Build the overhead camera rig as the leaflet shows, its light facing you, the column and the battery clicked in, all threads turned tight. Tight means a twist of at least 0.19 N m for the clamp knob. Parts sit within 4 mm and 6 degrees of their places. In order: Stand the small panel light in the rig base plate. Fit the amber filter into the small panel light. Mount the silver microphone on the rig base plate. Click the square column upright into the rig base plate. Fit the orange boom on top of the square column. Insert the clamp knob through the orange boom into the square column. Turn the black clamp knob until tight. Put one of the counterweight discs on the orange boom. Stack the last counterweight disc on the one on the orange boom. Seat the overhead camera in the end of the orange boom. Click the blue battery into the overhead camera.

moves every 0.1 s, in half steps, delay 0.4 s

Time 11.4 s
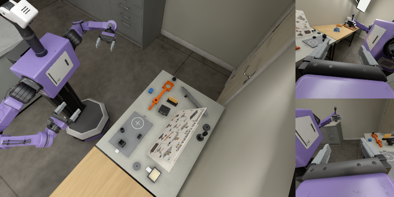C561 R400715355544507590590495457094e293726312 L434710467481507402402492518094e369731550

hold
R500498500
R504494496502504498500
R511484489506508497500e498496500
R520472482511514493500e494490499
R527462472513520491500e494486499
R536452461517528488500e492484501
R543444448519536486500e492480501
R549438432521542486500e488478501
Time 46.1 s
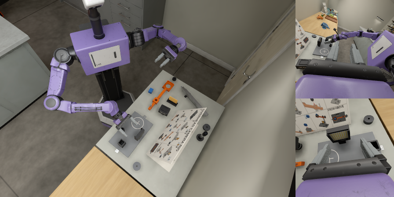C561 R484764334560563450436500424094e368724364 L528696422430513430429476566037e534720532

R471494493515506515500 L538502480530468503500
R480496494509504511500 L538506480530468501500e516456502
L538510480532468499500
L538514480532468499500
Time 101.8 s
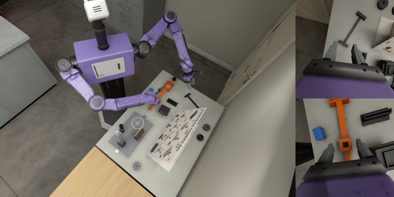C561 R532782403530587540580501440070e434720362 L599756419538589475444500417045e548675504

hold
R500500500500500500460
R500500500500500500460
R500500500500500500460
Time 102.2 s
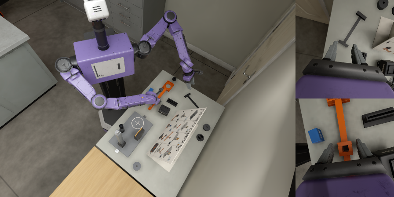C561 R533785405530587540580500440070e436722365 L599756419538589475444500417045e548675504

R500500500500500500490
R500500500500500500490
R500500500500500500490
hold
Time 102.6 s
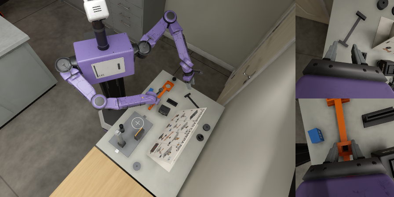C561 R533785405530587540580500440040e436722365 L599756419538589475444500417045e548675504

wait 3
R500476500
R496448498500500498500
R485418485505500488500
R469406467512500481500
R455412449519500472500e406516435
R444426436521500466500
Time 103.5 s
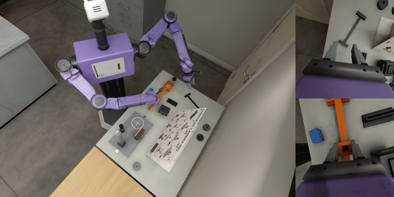C561 R533783405530587539580500440040e436721365 L599756419538589475444500417045e548675504

R436434430519500468500
R432430429517502471500
R432424431514506481500
R434420433513508487500
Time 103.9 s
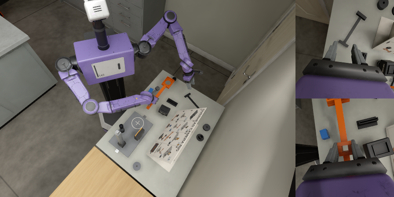C561 R528767398540579545579494440040e426719355 L599756419538589475444500417045e548675504

R434414435511508495500
R436410436508510499500
R436408438506510503500
R438408438506510505500
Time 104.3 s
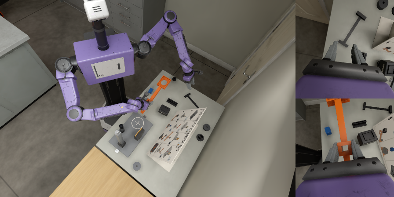C561 R515754385553567552576488437040e405723347 L599756419538589475444500417045e548675504

R437408440505510507500
R439408440503512508500
R440408438503510510500
R440408434501508510500
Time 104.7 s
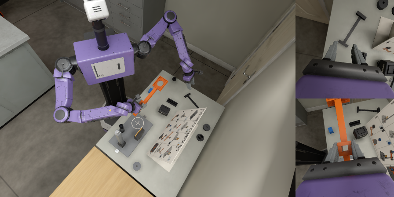C561 R504738373557565551572491432040e391717342 L599756419538589475444500417045e548675504

R440410430501506510500
R441412426499504510500
R443416420495502512500
R446422414493498513500
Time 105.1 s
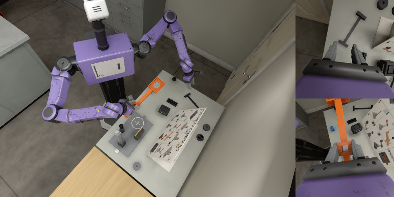C561 R492722361556568548568496427040e381708339 L599756419538589475444500417045e548675504

R451430407489492515500
R453438401487486515500
R458444396485480515500
R462454396483478514500
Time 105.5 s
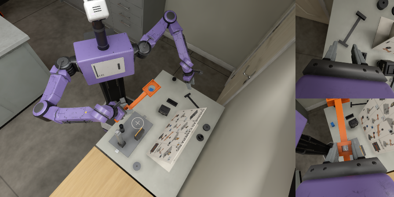C561 R483708349552572546567499426040e376696339 L599756419538589475444500417045e548675504

R468482411485482513500
R476512433487488509500
R488530463493494505500
R494530483
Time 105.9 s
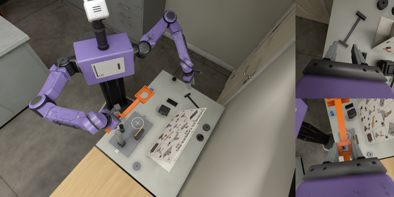C561 R473695329538582543575500433040e380681339 L599756419538589475444500417045e548675504

R498518496
hold
hold
hold
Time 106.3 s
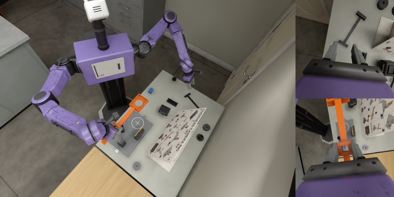C561 R470697318530587539580500439040e386674341 L599756419538589475444500417045e548675504

hold
hold
R498498500502500498500
hold
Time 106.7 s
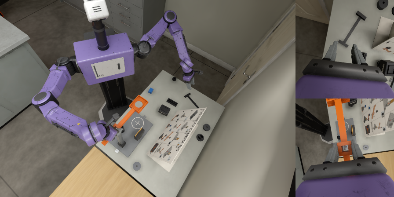C561 R470699318530587539580500439040e386675340 L599756419538589475444500417045e548675504

hold
R500500502
R504504504502498498500
R504508504
R502510502
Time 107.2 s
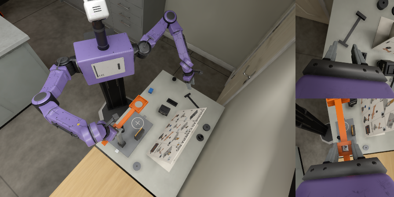C561 R470699318531586540580500439040e386675340 L599756419538589475444500417045e548675504

R500510500500500498500
R500510500
R500510502
R500510502
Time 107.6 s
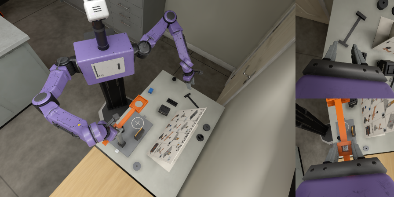C561 R470700318530586541580500440040e386676340 L599756419538589475444500417045e548675504

R500510502
R500510502
R500510502
R498508500
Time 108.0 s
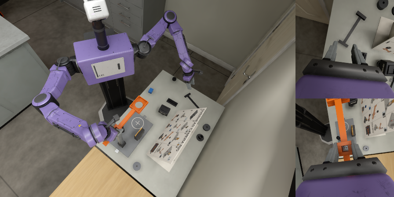C561 R470703318531586540580499440040e385677340 L599756419538589475444500417045e548675504

R498508500
R500510500
R500510502
R500510502
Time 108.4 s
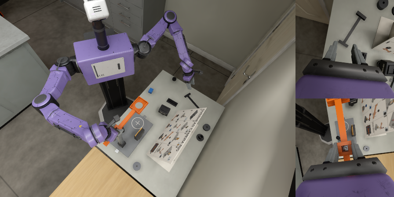C561 R470705318531586540580499440040e385679340 L599756419538589475444500417045e548675504

R500510502
R500510502
R500510502
R500510500
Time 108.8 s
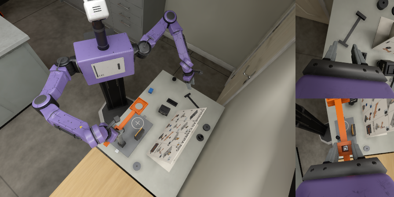C561 R470707318531586540580499440040e384680339 L599756419538589475444500417045e548675504

R500510500
R500510502
R500510502
R500510502
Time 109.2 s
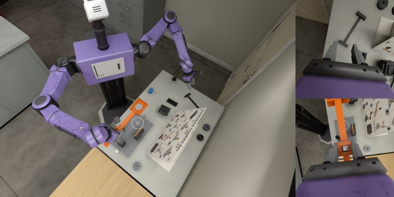C561 R470709318531586540580499440040e384681339 L599756419538589475444500417045e548675504

R500508502
hold
hold
R500502502500500500520
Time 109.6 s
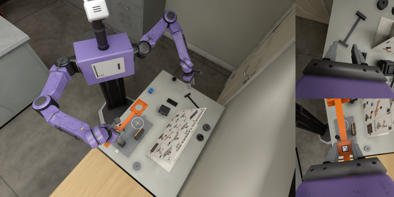C561 R470712318531586540580499440040e383682339 L599756419538589475444500417045e548675504

hold
hold
hold
hold
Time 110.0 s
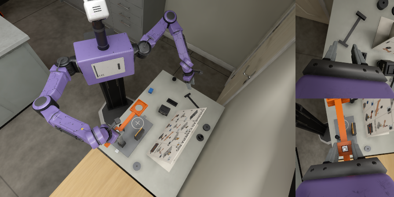C561 R470712318531586540580499440043e383683339 L599756419538589475444500417045e548675504

hold
R493476489 L499510510504506502519
R484454482500502500500 L500520524509512507500
R473430485500510500500 L498532540517518512500
R466424499500520500500 L495538552523524514500
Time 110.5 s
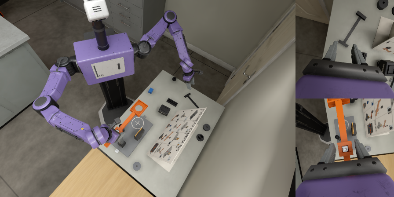C561 R470713318531586540580499440060e383683339 L599756419538589475444500417045e548675504

R468436519500532500500 L486542559525528516500
R472458538502540502500 L478542564525528516500
R477476548502542502500 L459540568525528516500e490474499
R479482552502542502500 L443536575523528516500e482468500
